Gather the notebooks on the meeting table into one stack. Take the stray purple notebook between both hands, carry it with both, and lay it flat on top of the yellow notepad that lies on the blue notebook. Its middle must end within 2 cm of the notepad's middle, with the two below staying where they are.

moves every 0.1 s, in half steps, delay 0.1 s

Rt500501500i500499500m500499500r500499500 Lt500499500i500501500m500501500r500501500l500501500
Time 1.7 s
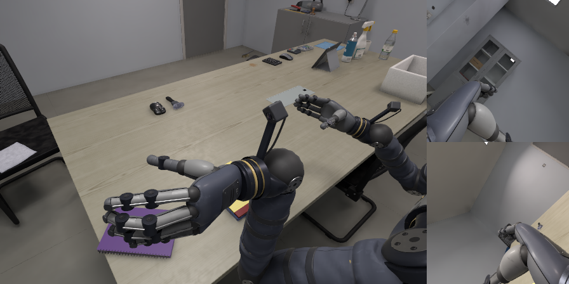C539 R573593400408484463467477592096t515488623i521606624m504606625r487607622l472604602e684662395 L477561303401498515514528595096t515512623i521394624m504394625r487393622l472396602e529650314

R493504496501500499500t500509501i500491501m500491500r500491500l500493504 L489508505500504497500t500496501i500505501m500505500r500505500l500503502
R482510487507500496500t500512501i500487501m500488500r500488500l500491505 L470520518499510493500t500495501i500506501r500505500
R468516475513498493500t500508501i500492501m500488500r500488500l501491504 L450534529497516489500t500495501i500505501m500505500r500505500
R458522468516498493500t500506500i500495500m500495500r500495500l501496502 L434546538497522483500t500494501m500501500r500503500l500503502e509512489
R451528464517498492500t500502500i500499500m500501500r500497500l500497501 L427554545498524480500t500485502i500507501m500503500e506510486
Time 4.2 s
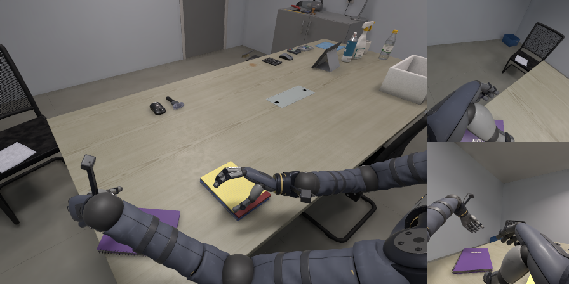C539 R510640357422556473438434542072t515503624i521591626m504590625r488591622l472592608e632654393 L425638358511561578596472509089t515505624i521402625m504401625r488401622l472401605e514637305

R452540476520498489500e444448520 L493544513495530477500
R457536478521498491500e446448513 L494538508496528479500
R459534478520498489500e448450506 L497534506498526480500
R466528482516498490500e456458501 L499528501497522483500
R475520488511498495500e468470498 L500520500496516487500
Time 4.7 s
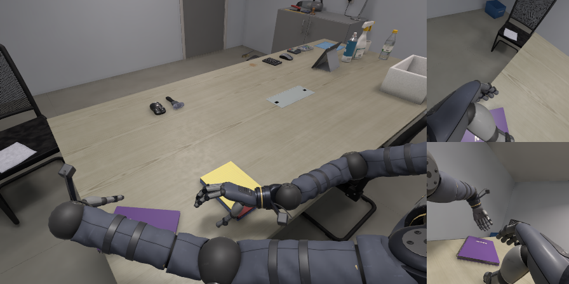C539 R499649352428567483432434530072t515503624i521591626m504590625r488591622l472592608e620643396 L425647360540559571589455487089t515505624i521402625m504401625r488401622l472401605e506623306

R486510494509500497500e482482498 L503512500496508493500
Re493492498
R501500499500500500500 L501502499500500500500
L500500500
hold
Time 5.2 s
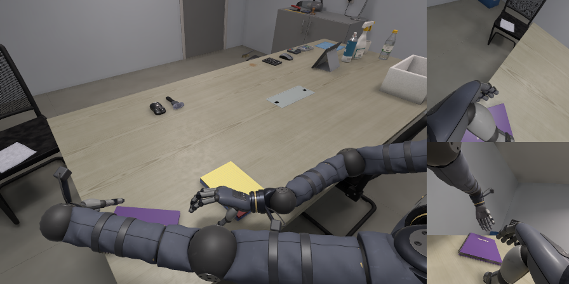C539 R497652350429569485430433527072t515503624i521591626m504590625r488591622l472592608e616639395 L425649360546558567586451483089t515505624i521402625m504401625r488401622l472401605e502612305

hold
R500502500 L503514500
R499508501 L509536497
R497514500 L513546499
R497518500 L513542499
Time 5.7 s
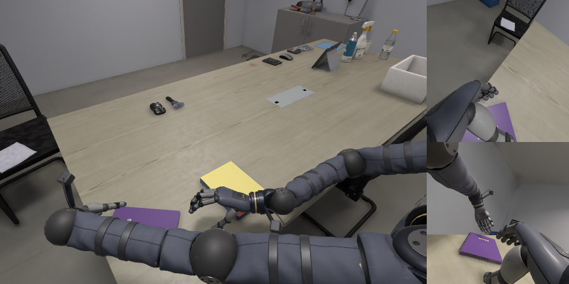C539 R496653351429569486430433527072t515503624i521591626m504590625r488591622l472592608e616640395 L426654360546558567586451483089t515505624i521402625m504401625r488401622l472401605e503615305

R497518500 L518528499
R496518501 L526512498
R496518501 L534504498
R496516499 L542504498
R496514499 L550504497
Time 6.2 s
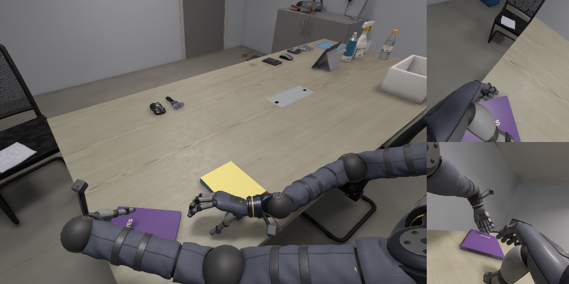C539 R495658351429569485430433527072t515503624i521591626m504590625r488591622l472592608e616642392 L434659359545558568586452483089t515505624i521402625m504401625r488401621l473401605e510632304

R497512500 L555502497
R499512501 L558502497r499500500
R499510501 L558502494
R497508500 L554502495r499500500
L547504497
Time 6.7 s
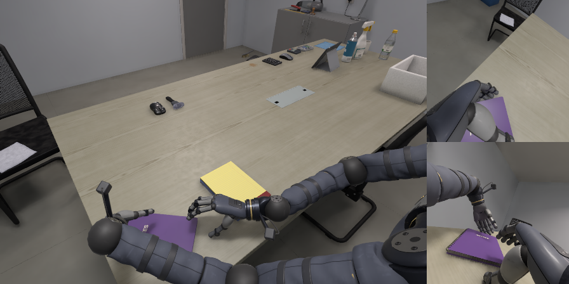C539 R494661351429569485430433527072t515503624i521591626m504590625r488591622l472592608e617644390 L447659358545558568586452483089t515505624i521402625m504401625r488400621l472401605e519645302

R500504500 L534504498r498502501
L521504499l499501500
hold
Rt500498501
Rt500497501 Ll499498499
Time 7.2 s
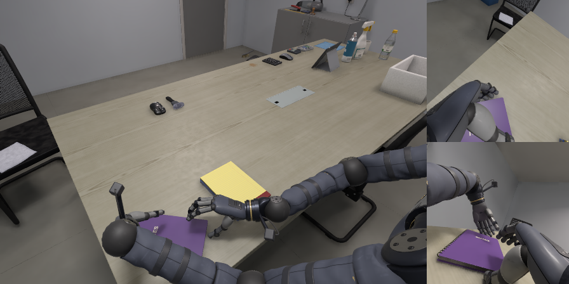C539 R494661351429569485430434527071t515505624i521591626m504590625r488591622l472592608e616644390 L453659357545558568586452483089t515505624i521402625m504401625r488401622l472402605e524650301

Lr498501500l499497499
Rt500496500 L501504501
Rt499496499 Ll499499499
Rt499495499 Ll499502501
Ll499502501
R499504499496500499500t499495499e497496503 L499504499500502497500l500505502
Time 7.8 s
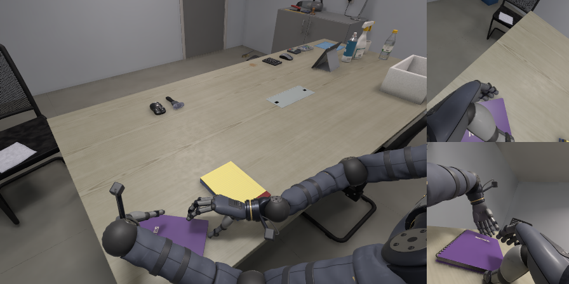C539 R494661351429569485430434527071t515505625i521591626m504590625r488591622l472592608e616644390 L453659357546558567586452483089t515505624i521402625m504401625r487402622l472400604e524650301

R496506490485500495500t499494499e493494498 L496504490500504497500l499503501
R493508481476502492500e489492494 L493504484500506497500r499499500l499503501
R493510476473504492500e486492491 L496504479499506499500l500498500
R493510479477502494500t500494499 L503504480499506499500r499497500l500496499
R496510487t500493499 L513506488l500498499
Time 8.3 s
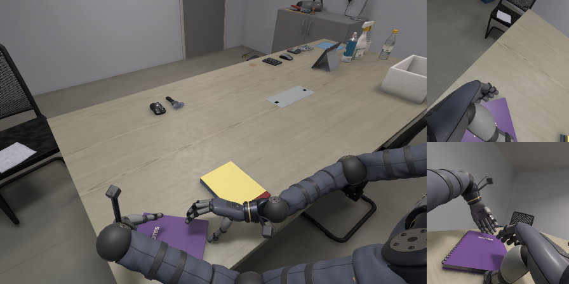C539 R494662347432569476428441537071t515505624i521591626m504590625r488591622l472592608e614642390 L453659355548558566585452480089t515505624i521402625m504401625r487403622l472404606e523649299

R496508496 L520506492r498498499
R493506498 L526506495
R487506498t499492500 L524506496l499499500
R483506500500502500500t499494500e487490490 L523506498r497503501l499499499
R482504501t498497500e486486494 L518504499r497506502
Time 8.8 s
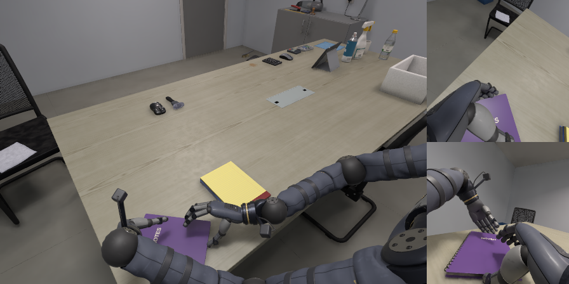C539 R492662345433569472427445540075t516500624i521591626m504590625r488591622l472592608e613641389 L457658352548559565586453478090t515505624i521402625m504400625r488395620l473398603e525652297

R486500503t497501500e487488498 L514498500r497509503l499507503
R489490503t497505501e490488501 L510486502m499505500r497511503l498508504
R491468503t497508501e491484505 L510464502m499506501r498514503l498509504
R494450503t497513501e490480507 L511452503m499506501r498514503l497508504
R494446503t500518502e491478508 L511452503r499514502l498507503
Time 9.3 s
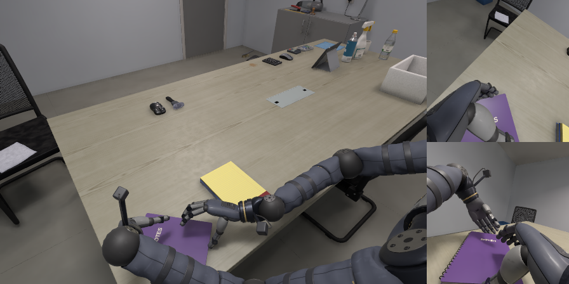C539 R491659345434570472426446540087t514488622i521591626m504590625r488591622l472592608e610635391 L458655351549559565586453478089t515505624i521402625m504400625r487395621l473399604e525652297

R493458504t501521502 L511466503m500504500r499514502l497507503
R491476505t502523501 L510484502r500514502
Rt503526501 Lr500515502
Rt503526501 Lr500515502
Rt503525500 Lr500516502
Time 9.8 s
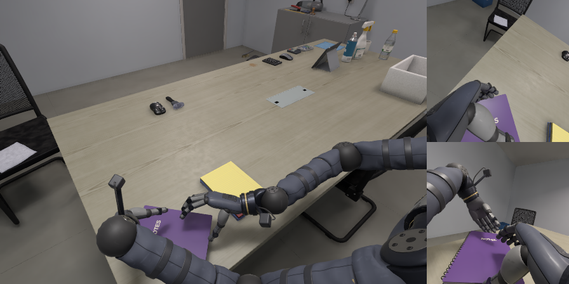C539 R491651345435570472425446539083t513493623i521591626m504590625r488591622l472592608e609631394 L457647351548559565586454478089t515505624i521402625m504402625r487397621l473400605e522649298

Rt503525500 Lr499517501
Rt503525500 Lr499518501
Rt503526499 Ll496506503
Lm499503500r500519502
R493494510t502527499 L520506509499500490500
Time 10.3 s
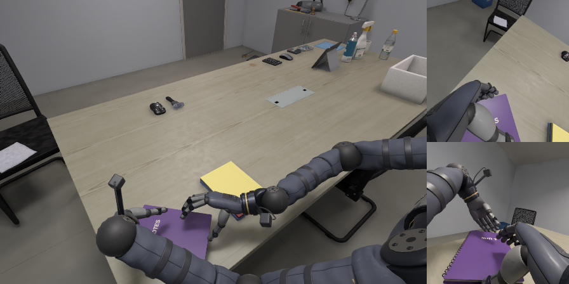C539 R492651345435570471425446539080t515496624i521591626m504590625r488591622l472592608e609631394 L457646351548559565586455477089t515505624i521402625m504401625r487397621l472400605e522649298

R504494518500510506500 L534506523499506490500r500521502l497508503
R518494530500518506500t502526499 L550504543497512491500
R535496542503526506500t502527498 L568502565497520491500r500522502e512506524
R546494550503532506500t502528498 L581502578497526491500r499523502e508504509
R551494556501534507500t502529498e535530513 L589504584496528490500m498503501e504502501
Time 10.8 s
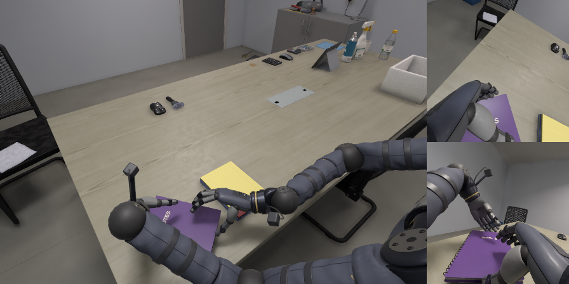C539 R499651350432571479430447547078t515498624i521591626m504590625r488591622l472592608e613635397 L466646361555559558583455467089t515505624i521402625m504402625r488398621l472400605e523650301

R551494559501536507500 L592506584496528490500r499523501l496507503e507502519
R548494562503536506500t502529498 L595506584496528490500r500524501
R548494565503536506500 L595504584496528490500
R548494565503536506500t502530498e528522506 L595504581496528490500r500525501
R548494565504536504500t502530497e525516506 L596504580496528490500
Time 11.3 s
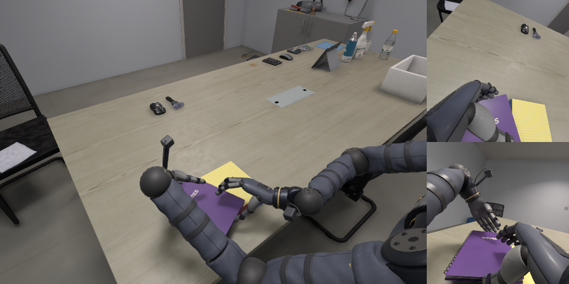C539 R516651363429570498446447565077t515499624i521591626m504590625r488591622l472592608e623643400 L486646384569560541571455446089t515505624i521402625m504402626r487399621l472401605e525649308

R547496566504536504500t502531497e524516505 L596504577495530491500r500525501
R547496569504538504500e524516502 L596504577493530493500m500502500r500526501
R545500570506538506500t501531497e523514503 L596506574493528493500
R541504569506536506500 L592512567493526493500e512486538
R533516560504530504500 L577526551493520493500m499501500r500527501l497506502e503490517
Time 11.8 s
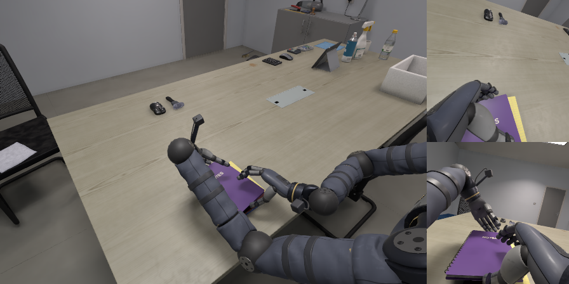C539 R531651377431570518466447577075t515500624i521591626m504590625r488591622l472592608e631647402 L508646405578560520553455428088t515505624i521402625m504403626r487399621l472401605e529645323

R519524548504522504500 L556534532493514493500e499496504
R505526534507514504500t502531498 L535536511l497506502e503506497
R497522525507510504500 L520532498r500527500l497506502
R494510523t502532498 L513522490r500528500l498505501
R493506521 Lm500500499l498505501
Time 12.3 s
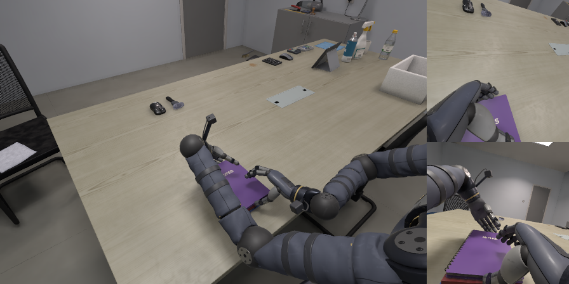C539 R536657382433570525474447580075t515500624i521591626m504590625r488591622l472592608e635651401 L516653412580559512545455423088t515505624i521402625m503403626r487399621l473401605e529644325

Rt501532498 Ll498505501
L513508490r500529500l498505501
R494504517t500531498 L509506495m501499500l497505501
R500502500 L500506508l497504501
R507500482t499530499 L491502522l497503501
R515492466t500526498 L484494532493498496500l497500499e482458528
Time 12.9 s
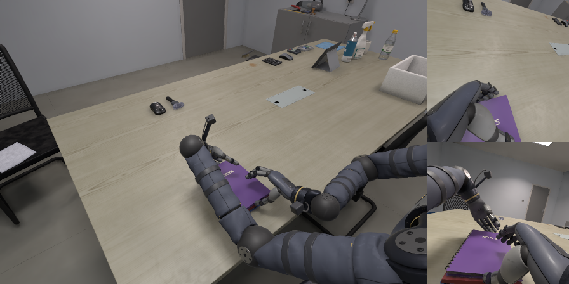C539 R537657380434570526475446580067t515509624i521591626m504590625r488591622l472592608e635652399 L515654414580559511545454423089t515505624i521402625m504402625r488407622l473406607e528641328

R521480458t501514500i500503500m500504500r500503500l500504499 L480480534t500504499i500496500m500495500r500514501l499492496e475448526
R522458457t500493504i500511500m500512500r500512500l500510495 L478458526t500507499i500495500m500492501r500498503l500491496e477448525
R523440458t500469502i500514499m500515500r500515500 L484440518i500494499r500479502l500492496
R523426466t500466498l500509496 L488426511m500497500r500475499l499493496
R520424472t501476496 L491422505r500479497l499495497
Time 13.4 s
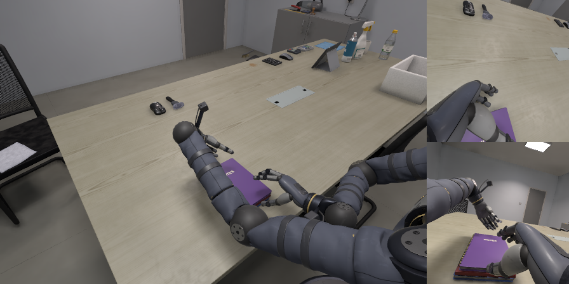C539 R542649371433569528477444580074t514512628i521602625m504602626r488602622l472600604e631653395 L511646421581557510544451425096t515512623i521396625m504394626r487415625l473401605e524631333

R515436480t500488497i500502499 L493436501r500488497
R509456486 L496456501
R504480493 L499478501
R501494499
hold
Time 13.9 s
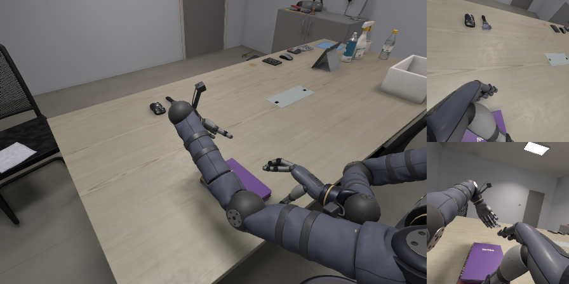C539 R546635366433569529477444580096t515488623i521602626m504606625r488607622l473603603e625651392 L509631421581558511545451425096t515512623i521394624m504394625r487394621l472399604e522623336

hold
hold
hold
hold
hold
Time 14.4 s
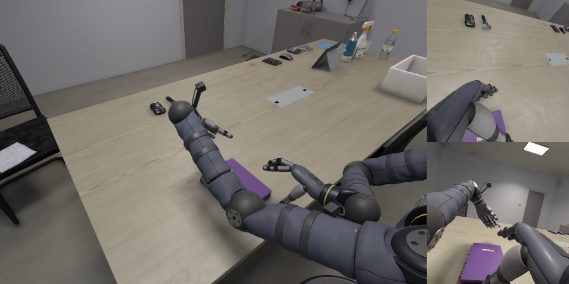C539 R546635366433569529477444580096t515488623i521601626m504606625r488607622l473603603e625651392 L509631422581558511544451425096t515512623i521394624m504394625r487393621l472399604e522623336

hold
hold
hold
hold
hold
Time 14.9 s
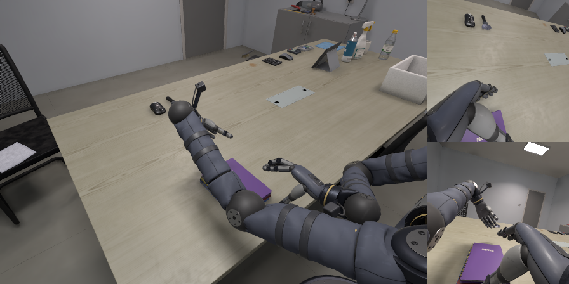C539 R546635366433569529477444580096t515488623i521601626m504606625r488607622l473603603e625651392 L509631422581558511544451425096t515512623i521394624m504394625r487393621l472399604e522623336

done
